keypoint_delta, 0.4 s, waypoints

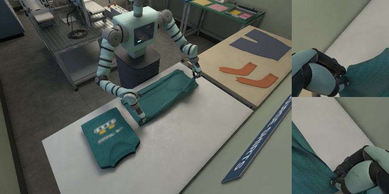R -24 860 484, 0 100 0, 63 0 -78, 0, tips 14 34 103, 17 47 105, 5 46 105. L 372 744 790, 1 100 0, -63 0 78, 0, tips 13 -38 103, 20 -48 105, 4 -47 104. Base. Camera 928, 0 78 62, 100 0 0

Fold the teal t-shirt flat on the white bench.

R480500526509501488509498488t503526486i499478489m499490495 L472515537t504475486i496520490m500508496
